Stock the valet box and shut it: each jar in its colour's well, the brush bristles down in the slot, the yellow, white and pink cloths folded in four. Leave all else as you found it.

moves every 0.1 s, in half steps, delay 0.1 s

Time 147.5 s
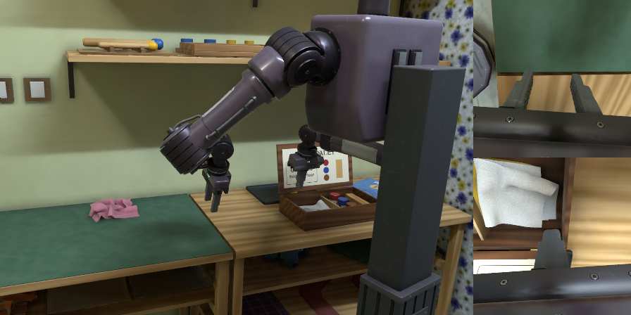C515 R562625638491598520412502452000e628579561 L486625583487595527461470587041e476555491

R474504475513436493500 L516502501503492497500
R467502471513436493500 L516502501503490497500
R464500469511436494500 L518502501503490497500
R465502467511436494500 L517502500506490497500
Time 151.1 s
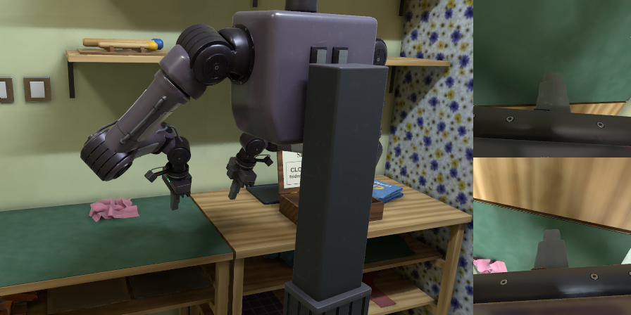C515 R499627607473594522547533418000e594574565 L454627581490594533450467580000e431559486

B518549486
B515543488
B513536489
B510527492
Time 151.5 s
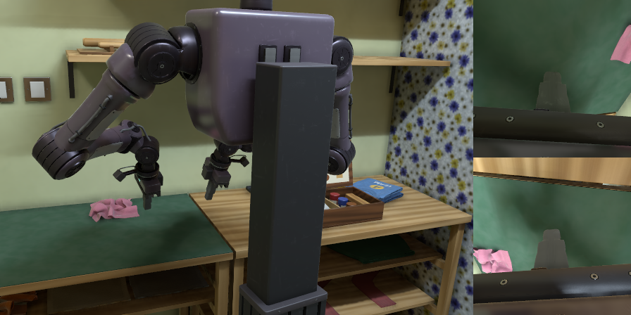C515 R480627605475594523543533416000e574574558 L434627580492594533453467582000e407559486

B506517495
B502507498
B503506498
B508515496
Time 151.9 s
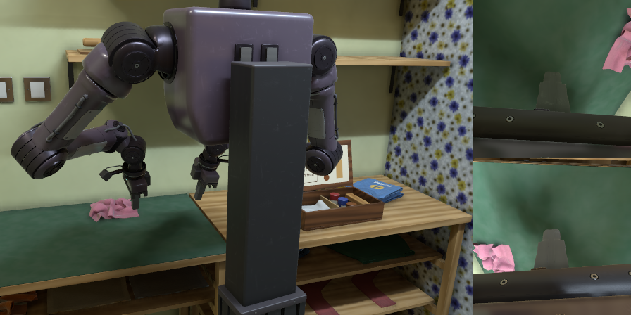C515 R473627604475594524542533415000e566574556 L426628580493594533455467583000e398559487

B516529492
B522540489
B526548488
B528553487
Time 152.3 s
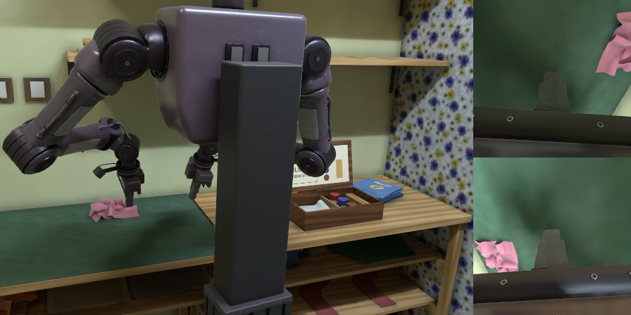C515 R468627605474594524540533414000e554574555 L421627582492594533457466584000e386559490

B529554486
B527550486
R508498497 B524544487
B520536490
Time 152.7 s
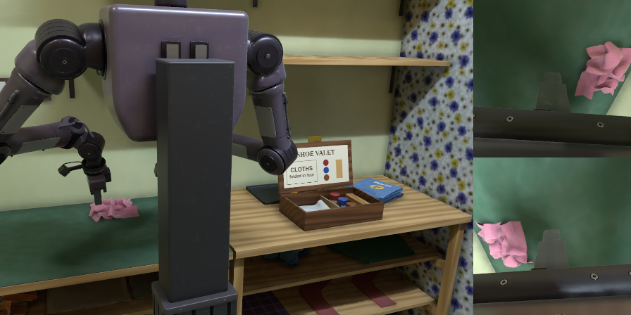C515 R441627607477594525536533413000e531574554 L393627586495594534460467585000e359559495

B514526493
B507513496
hold
hold
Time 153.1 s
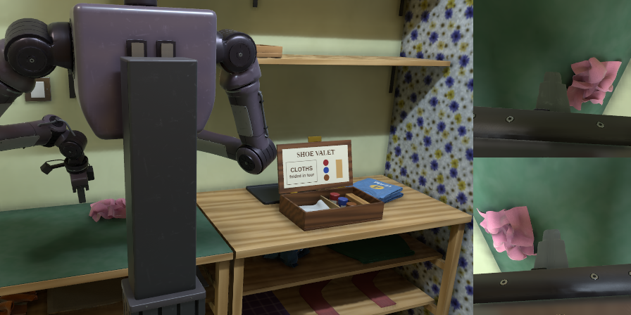C515 R430628609477594526534532412000e519574553 L382628589496594534462467586000e346559499

hold
hold
hold
hold
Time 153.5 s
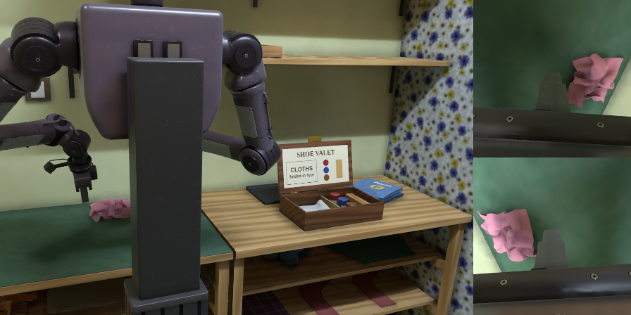C515 R433627609477594526534533412000e520574553 L384627589495594534462467586000e346559499

hold
hold
hold
hold
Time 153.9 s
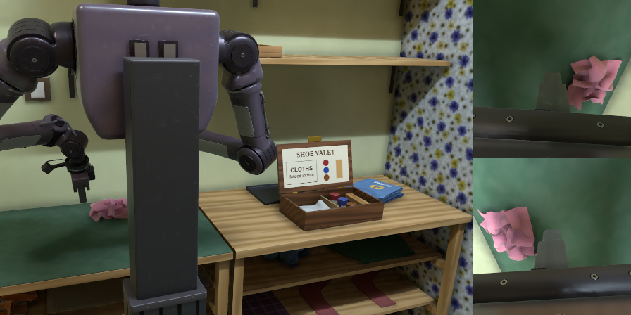C515 R431627609477594526534533412000e519574553 L383627589495594534462467586000e346559499

R486512517 L501512523497500500500
R469528539499500499500 L500528550493500499500
R456540558 L502540571491500497500
R450544565499500499500 L504546581491500497500
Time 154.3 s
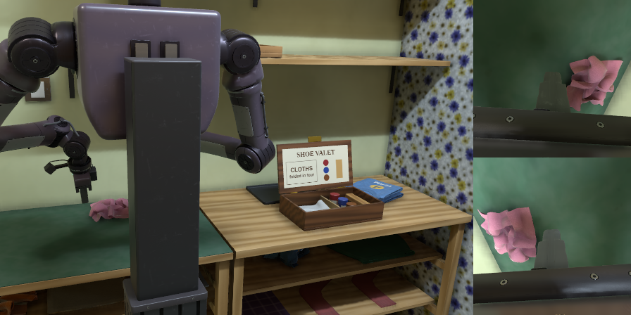C515 R428630613477594525534532412000e516574557 L383630594495595532462469587000e349560504

R450546568499500499500 L505546582490502499500
R449544562499500499500 L505544579490502499500
R459542552497500497500 L503544566490500499500
R467540541496500496500 L501542551490500499500
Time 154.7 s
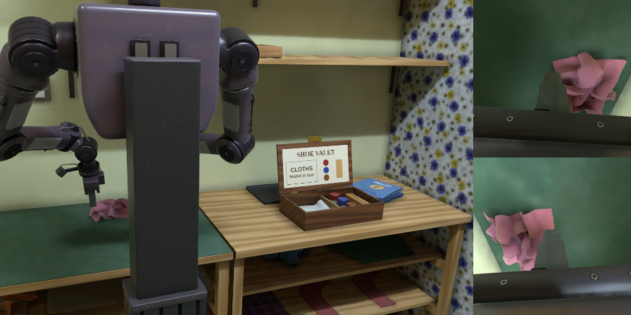C515 R417641628479595524534530411000e502570569 L384641613497597524463477590000e360560524

R479546525494500495500 L501546531487500499500
R490548510493500493500 L500548514487500499500
R499542501493500493500 L501542501490500499500
R500530497494500495500 L500532497492498500500
